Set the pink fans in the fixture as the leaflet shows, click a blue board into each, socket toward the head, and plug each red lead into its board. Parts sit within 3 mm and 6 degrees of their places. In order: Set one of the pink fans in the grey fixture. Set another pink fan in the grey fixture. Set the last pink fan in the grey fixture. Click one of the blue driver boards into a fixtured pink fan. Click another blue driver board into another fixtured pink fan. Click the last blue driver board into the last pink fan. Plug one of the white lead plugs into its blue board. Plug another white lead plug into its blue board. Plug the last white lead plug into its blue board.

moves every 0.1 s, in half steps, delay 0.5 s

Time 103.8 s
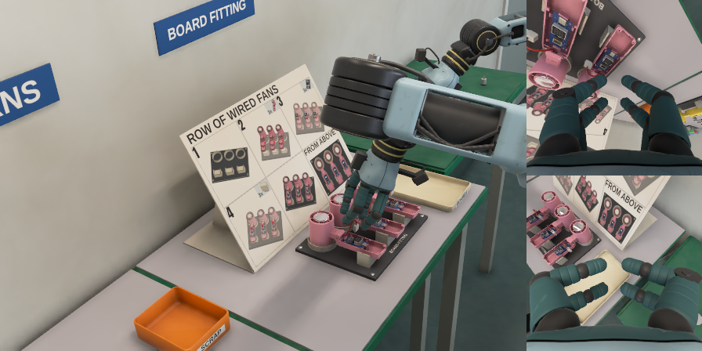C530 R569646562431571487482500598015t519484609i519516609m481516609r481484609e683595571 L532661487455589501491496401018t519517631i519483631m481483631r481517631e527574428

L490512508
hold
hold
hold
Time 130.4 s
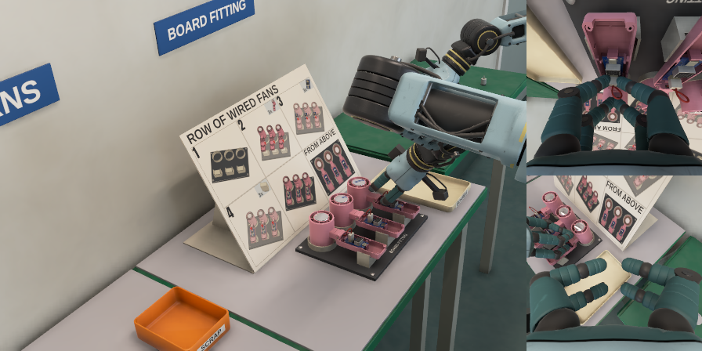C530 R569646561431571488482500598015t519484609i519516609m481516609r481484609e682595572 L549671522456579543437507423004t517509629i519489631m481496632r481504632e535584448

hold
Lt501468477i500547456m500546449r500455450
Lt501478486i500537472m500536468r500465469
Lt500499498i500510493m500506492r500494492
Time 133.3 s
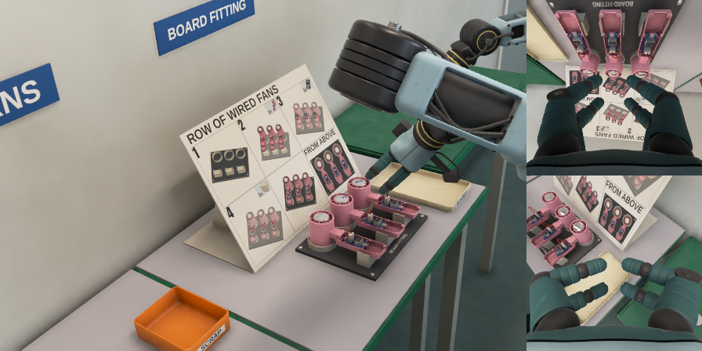C530 R569646561431571487482500598015t519484609i519516609m481516609r481484609e683595571 L546646497456579543437507423031t518524631i519477631m481477631r481523631e530564421

hold
hold
hold
hold
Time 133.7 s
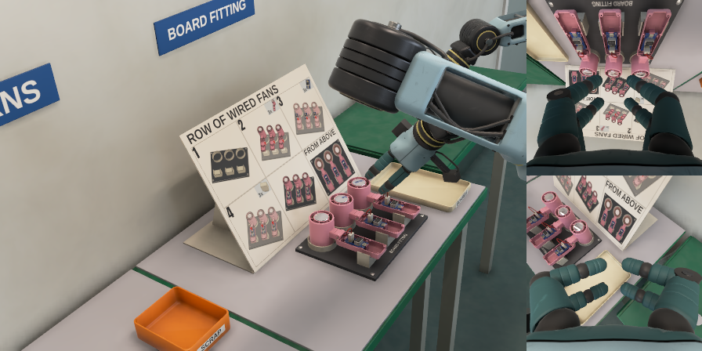C530 R569646561431571487482500598015t519484609i519516609m481516609r481484609e683595571 L546646497456579543437507423031t518524631i519477631m481477631r481523631e530564421

hold
hold
hold
hold
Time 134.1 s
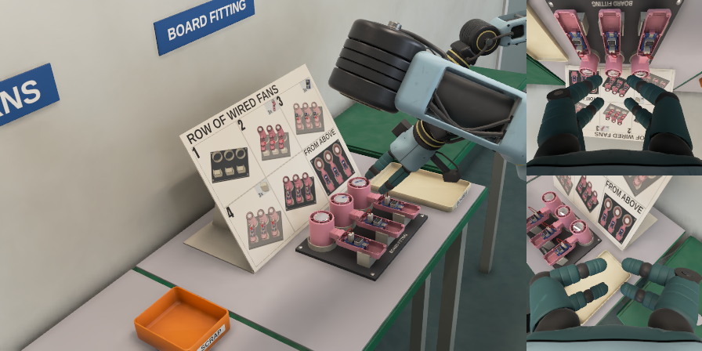C530 R569646561431571487482500598015t519484609i519516609m481516609r481484609e683595571 L546646497456579543437507423031t518524631i519477631m481477631r481523631e530564421

done
